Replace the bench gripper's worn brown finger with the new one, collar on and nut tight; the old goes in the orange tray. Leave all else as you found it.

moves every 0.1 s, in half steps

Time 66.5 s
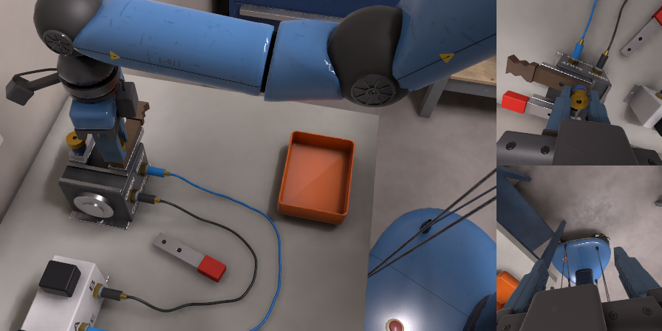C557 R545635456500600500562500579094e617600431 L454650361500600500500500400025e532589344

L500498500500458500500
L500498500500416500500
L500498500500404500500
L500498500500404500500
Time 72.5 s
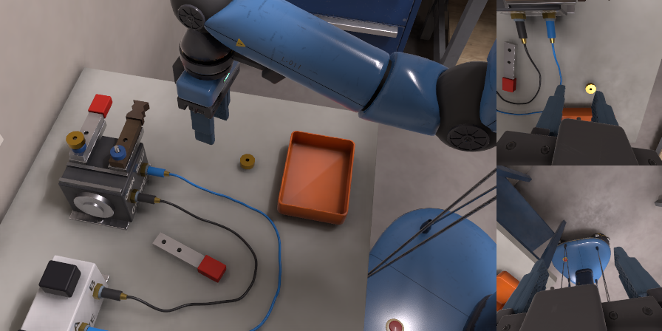C557 R545635456500600500562500579094e617600431 L489650371500600500540500592040e563605343

L399474471500524500500
L397474471500522500500
L397474471500522500500
L405478473499522503500
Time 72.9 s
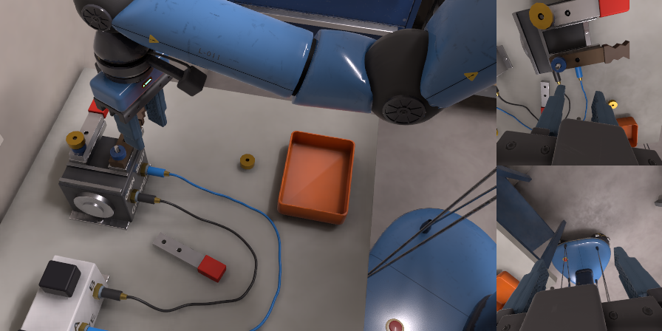C557 R545635456500600500562500579094e617600431 L463644363501600500558499582040e542596344

L427496480499518503500
L455516487501514502500
L480528494501508502500
L496532500
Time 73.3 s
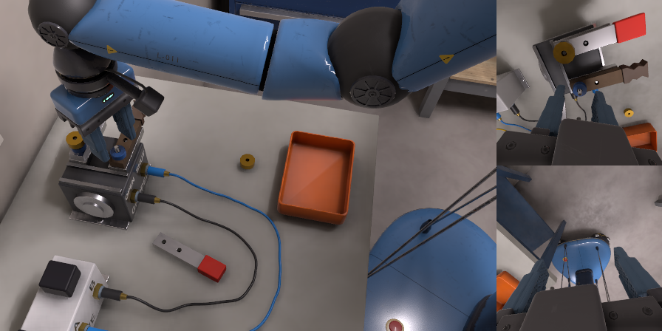C557 R545635456500600500562500579094e617600431 L454648361500600500565499576040e532589344

L503532501
L503530501
L502520499
hold
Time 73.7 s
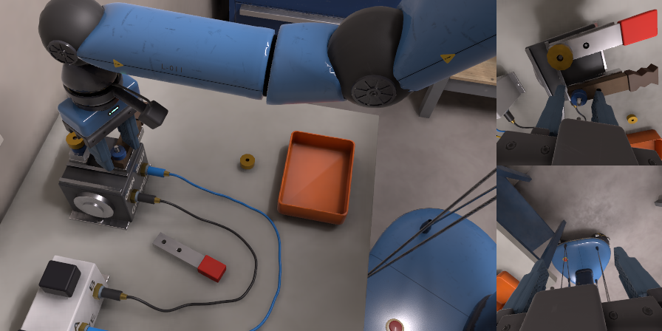C557 R545635456500600500562500579094e617600431 L455654361500600500565500576040e533589344

hold
L500498500500500500460
hold
hold
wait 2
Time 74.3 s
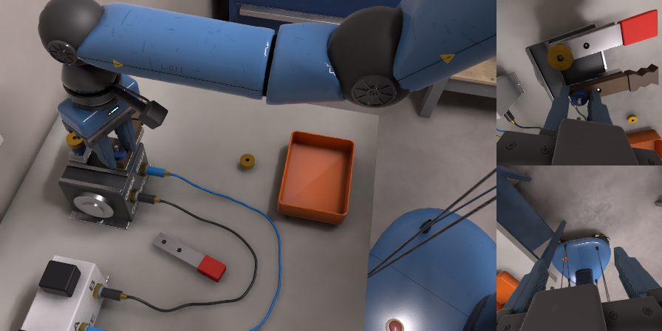C557 R545635456500600500562500579094e617600431 L454653361500600500565500576028e532589344

hold
hold
hold
L500486500
L500470500
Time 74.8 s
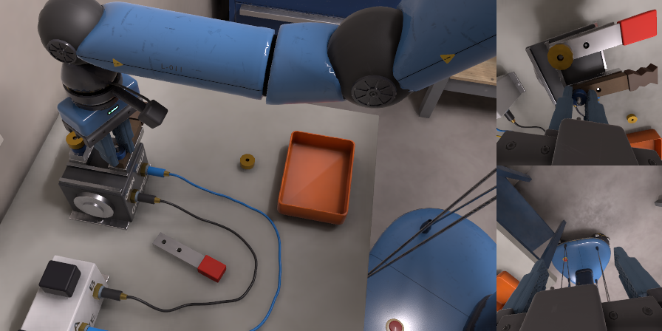C557 R545635456500600500562500579094e617600431 L454653361500600500565500576020e533589344

L500464500
L503466501500502500500
L514470507500508500500
L532480517500514500500
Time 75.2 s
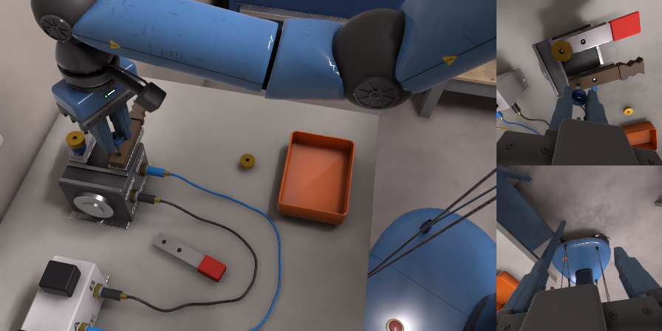C557 R545635456500600500562500579094e617600431 L455646361500600500566500575020e534590344

L559502533500520500500
L583524544499524498500
L592534549499526498500
L587538549500526500500
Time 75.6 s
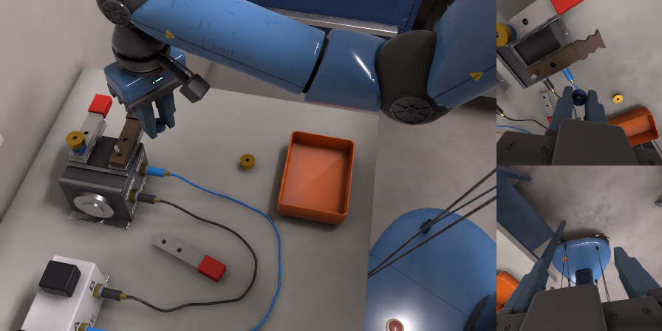C557 R545635456500600500562500579094e617600431 L469648369500600500577500564020e547598346

L573550540500526500500
L555564530500526500500
L537580519502526499500
L520590511502524499500
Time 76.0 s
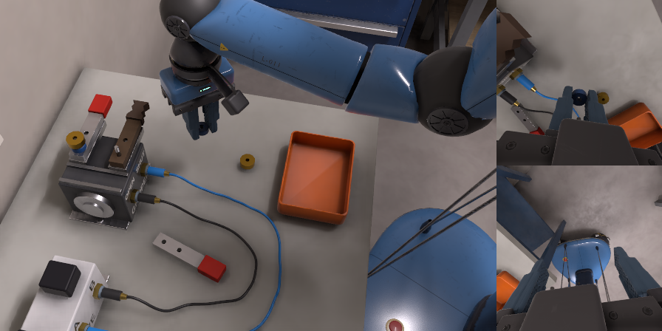C557 R545635456500600500562500579094e617600431 L485663378500600500590500544020e558603346

L509584505500522500500
L503572501500518500500
L500552500501510502500
L500530500501502502520
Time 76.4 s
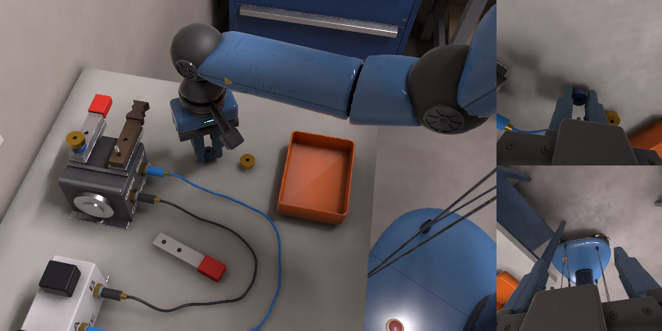C557 R545635456500600500562500579094e617600431 L486679378500600500595500532020e557603347

L500512500
hold
hold
hold
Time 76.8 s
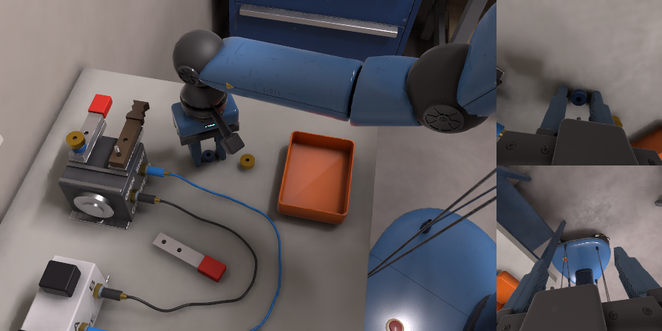C557 R545635456500600500562500579094e617600431 L486681378500600500595500532033e557603347

L500500500
hold
hold
L502480499
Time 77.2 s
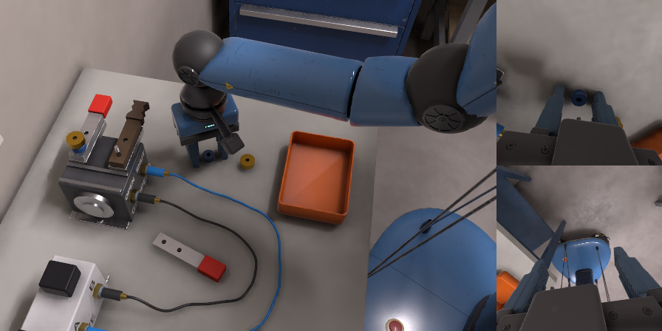C557 R545635456500600500562500579094e617600431 L486681378500600500595500532040e557603347

L500460500500502500500
L500450500500506500500
L499442498500512500500
L494426496500520500500
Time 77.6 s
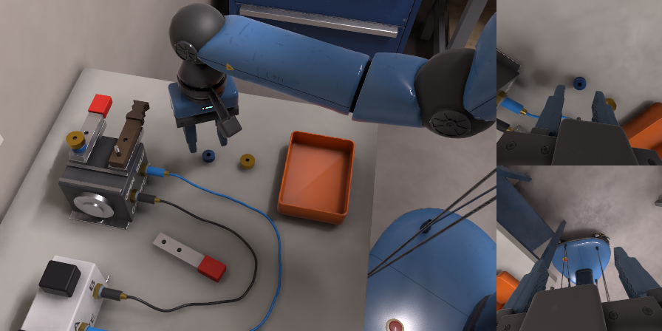C557 R545635456500600500562500579094e617600431 L486670378500600500596500527040e559604346

L485414491499526498500
L467418484499528498500
L448430477500528500500
L431444467500526500500
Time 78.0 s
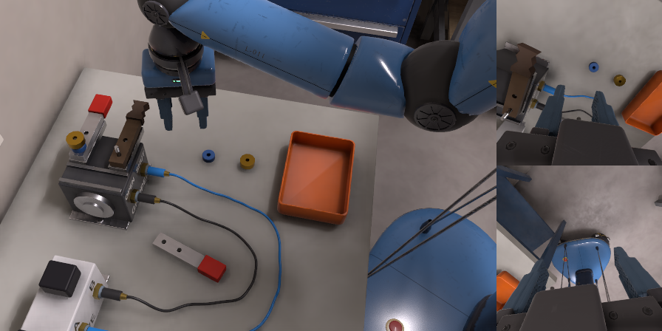C557 R545635456500600500562500579094e617600431 L477651374500600500600500504040e553601346

L416456459499526498500
L408462456500528500500
L411468459500526500500
L439492470498522501500
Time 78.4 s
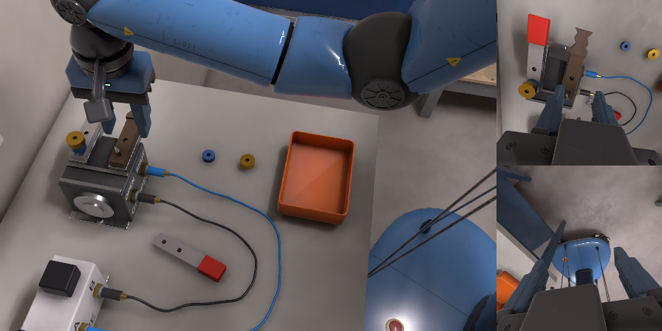C557 R545635456500600500562500579094e617600431 L459644365501600500599499486040e536591346

L469514485499516503500
L491532495
L499540498500502500500
L502546499
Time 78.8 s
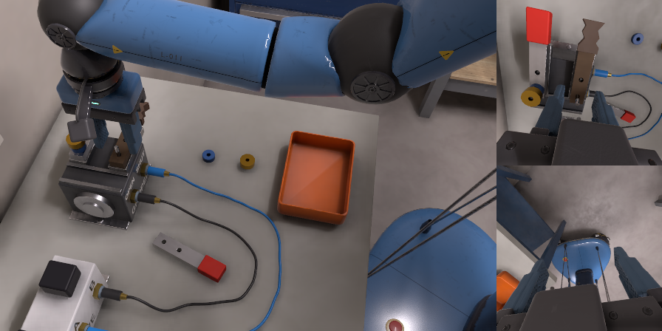C557 R545635456500600500562500579094e617600431 L455650363501600500598499479040e533589345

L500542500
L500526500
hold
hold
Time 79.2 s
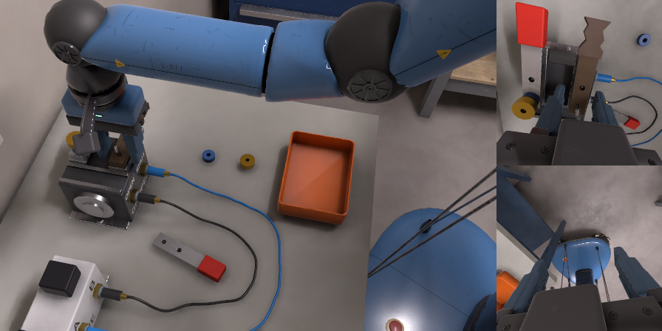C557 R545635456500600500562500579094e617600431 L455656363501600500598499479040e532588345

L503500501501500502460
hold
hold
hold
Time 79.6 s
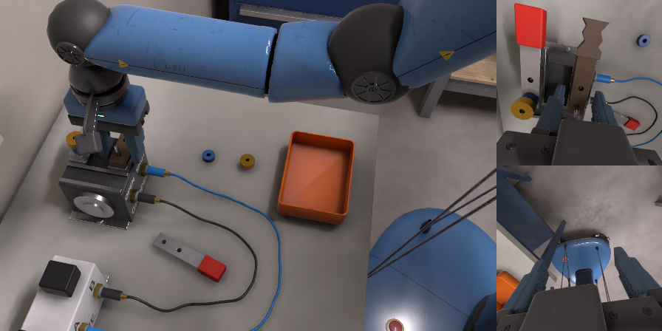C557 R545635456500600500562500579094e617600431 L455656363500600500598500479040e533589345

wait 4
L500498500
hold
hold
hold
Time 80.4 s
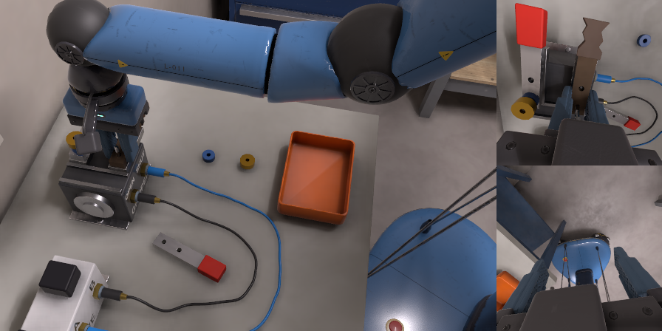C557 R545635456500600500562500579094e617600431 L455656363500600500598500479021e533589345

L500478500
L500458500
L502452499
L504454498
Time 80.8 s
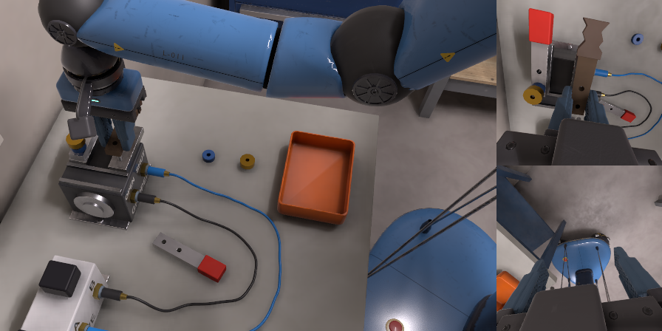C557 R545635456500600500562500579094e617600431 L455648363499600500598501479021e533589345

L521458497
L544466496
L576482494
L601494495499500498500
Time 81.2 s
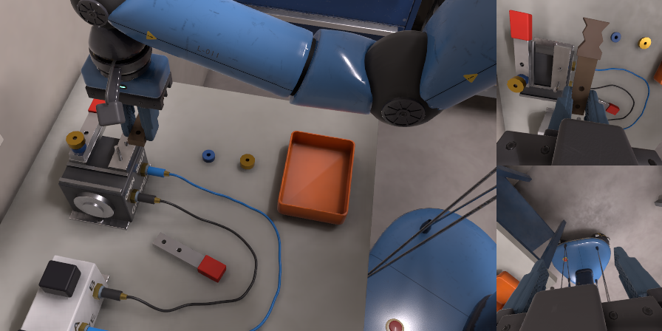C557 R545635456500600500562500579094e617600431 L467642362499600500598501479021e542596344

L610502492
L612506492499502498500
L612512492
L610516492
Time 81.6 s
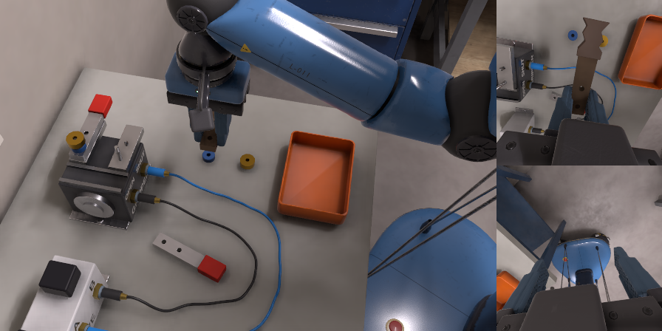C557 R545635456500600500562500579094e617600431 L492643361499600500597501478021e563606340

L609520493
L610522491
L610522490
L604526493
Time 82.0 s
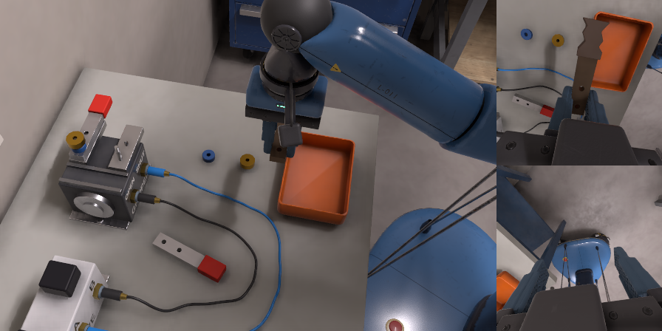C557 R545635456500600500562500579094e617600431 L513648359500600500597500478021e586610333

L589538493500502500500
L570550495
L543560498
L521562497
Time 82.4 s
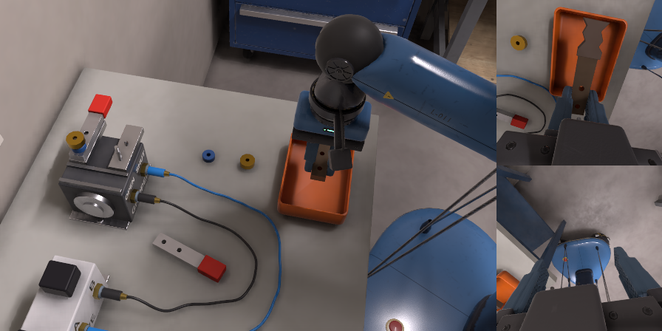C557 R545635456500600500562500579094e617600431 L529658358499600499597500477021e602609327

L508540499
hold
hold
hold
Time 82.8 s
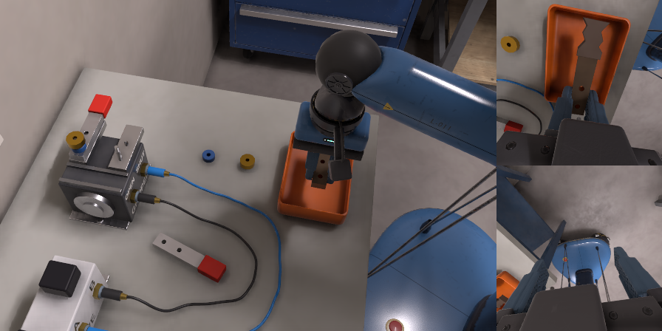C557 R545635456500600500562500579094e617600431 L530664358500600500597500477021e603609326

L498524496502500499500
L496548495502498499500
L495556498
L497554499500498500500
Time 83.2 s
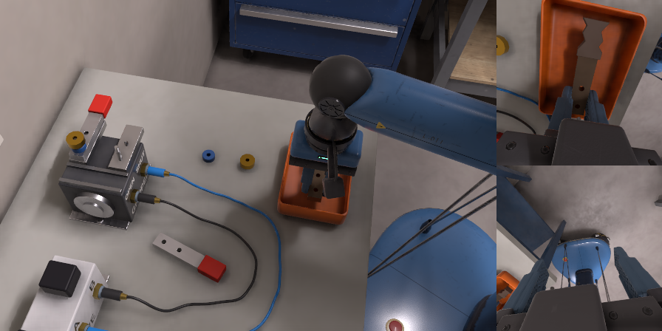C557 R545635456500600500562500579094e617600431 L529672358500600500598500478021e603609327

L500542500
L500528500500500500519
L502514499
hold
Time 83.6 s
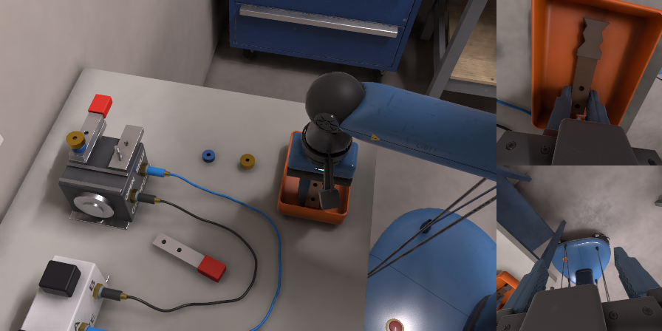C557 R545635456500600500562500579094e617600431 L529679358501600500598499478024e602609327

hold
hold
hold
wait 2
L500468500
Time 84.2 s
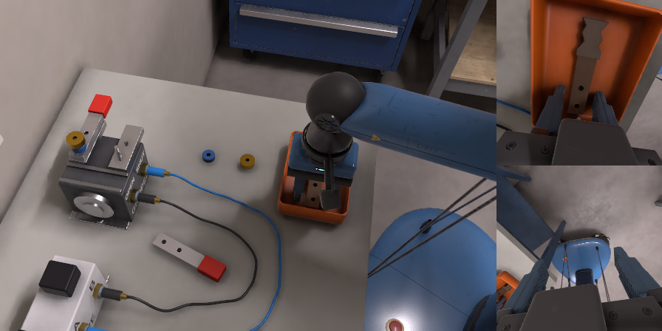C557 R545635456500600500562500579094e617600431 L529679358501600500598499478040e602609327

L500436500500498500500
L497434499500488500500
L490444498500476500500
L477452493500468500500
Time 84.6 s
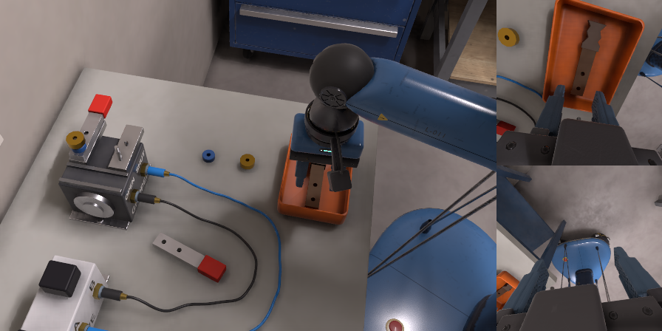C557 R545635456500600500562500579094e617600431 L528666357500600500599500488040e602609327

L463460486500464500500
L445474481500462500500
L432488476500462500500
L426496472498462501500
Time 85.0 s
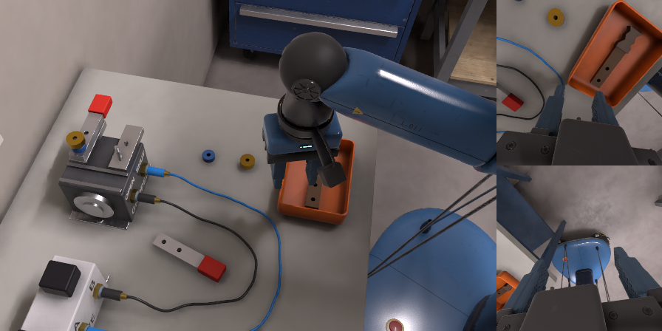C557 R545635456500600500562500579094e617600431 L517660353500600501599500517040e594610331

L422498471498464501500
L422498471500464500500
L423498471500462500500
L424498472498462501500
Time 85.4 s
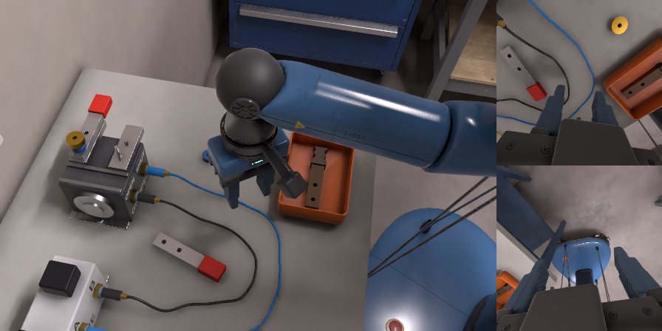C557 R545635456500600500562500579094e617600431 L500660346500600501590499544040e578609334

L422498471498462501500
L422500471500462500500
L424500472501464502500
L429506475499464503500
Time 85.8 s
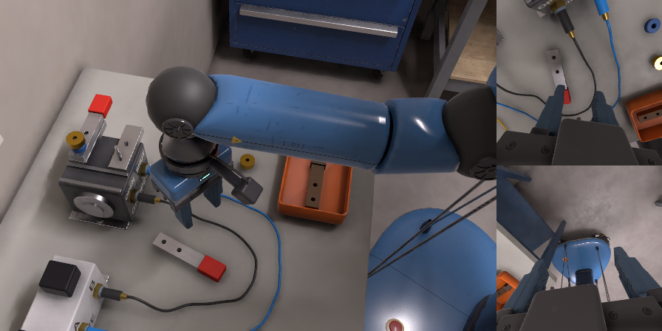C557 R545635456500600500562500579094e617600431 L482660340500600500573500568040e562606334

L442516478500464500500
L461530487500466500500
L482538493499472503500
L494524496499484503500
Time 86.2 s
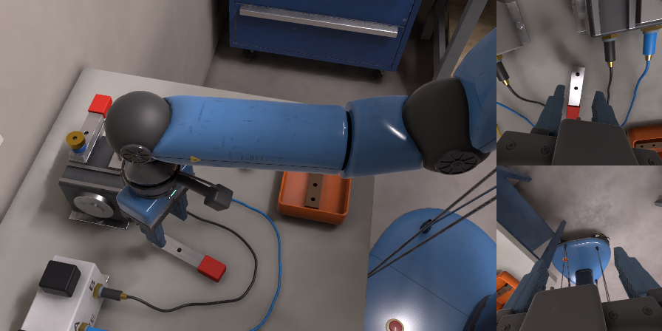C557 R545635456500600500562500579094e617600431 L473666337500600500553500585040e553602334

hold
hold
hold
L497530499500498500500
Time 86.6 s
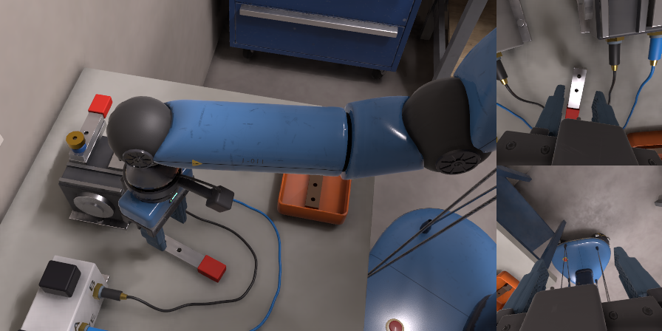C557 R545635456500600500562500579094e617600431 L473667336500600500551500586040e553602334

L497558497
L499560498500498500500
L500548500
L500526500
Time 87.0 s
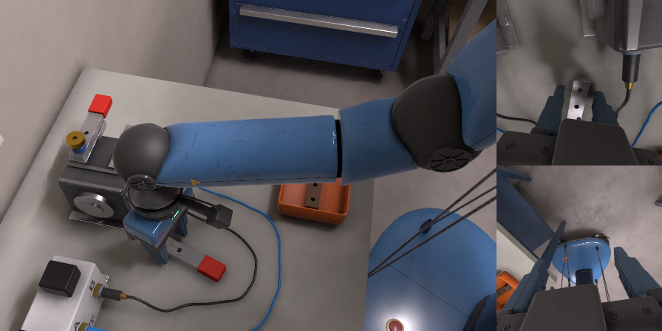C557 R545635456500600500562500579094e617600431 L472678336500600500550500587040e550601333

hold
hold
L503500501500500500460
hold
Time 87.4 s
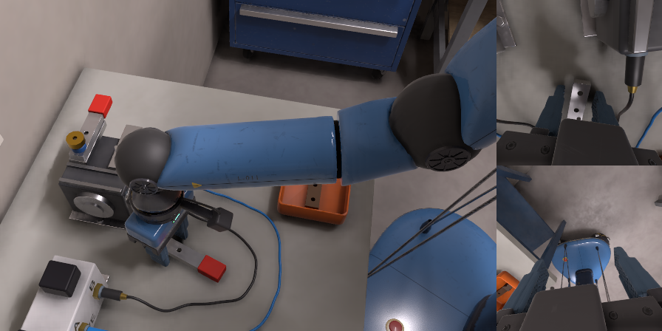C557 R545635456500600500562500579094e617600431 L472680336500600500550500587040e550601334

hold
hold
hold
hold
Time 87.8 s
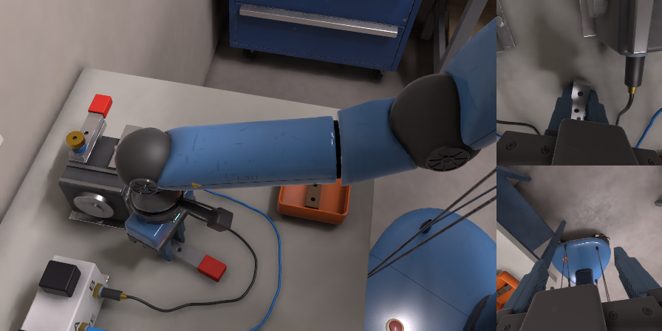C557 R545635456500600500562500579094e617600431 L472680336500600500550500587021e550601334

hold
hold
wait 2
L500462500
L499424498
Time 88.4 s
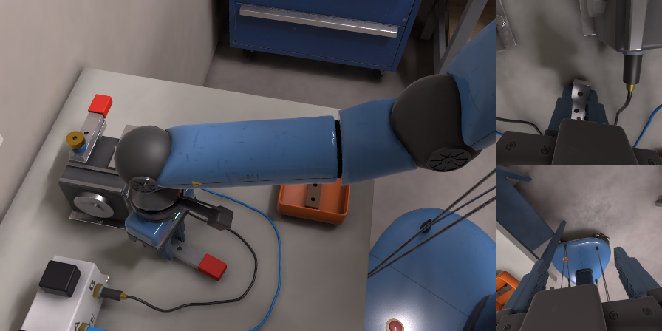C557 R545635456500600500562500579094e617600431 L472680336500600500550500587021e551601334

L500412500
L502416499
L502440499501492497500
L500468500501482497500
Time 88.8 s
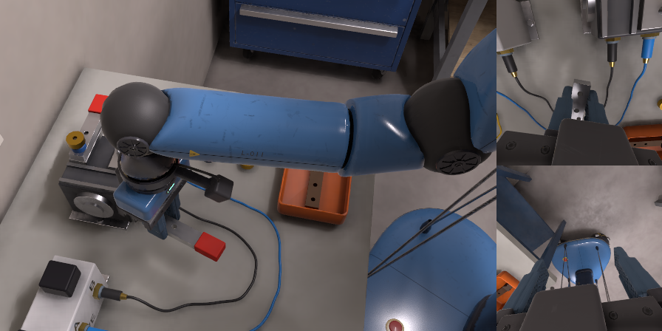C557 R545635456500600500562500579094e617600431 L472660336500600500547500588021e552602333

L498472501500474500500
L500464500500466500500
L502462499500464500500
L500460500500464500500
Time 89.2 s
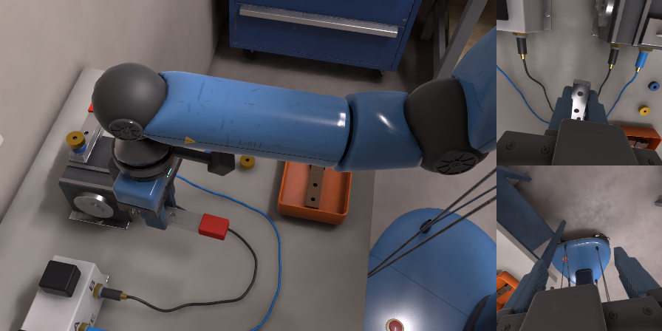C557 R545635456500600500562500579094e617600431 L472654336500600500528500596021e552602333

L500460500500464500500
L500462500499464498500
L499464503499462498500
L496468506500462500500
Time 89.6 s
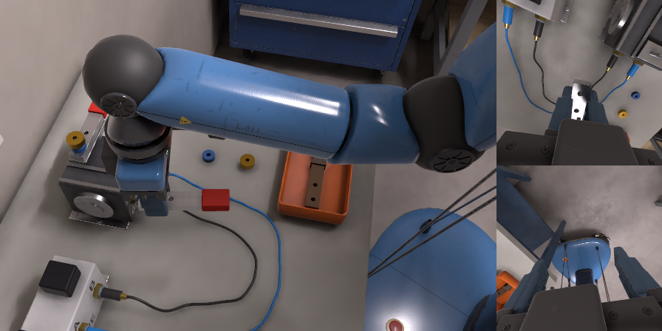C557 R545635456500600500562500579094e617600431 L472645336500600500496500600021e550601334

L491480515500464500500
L485492524500464500500
L480496529500464500500
L479498531500464500500
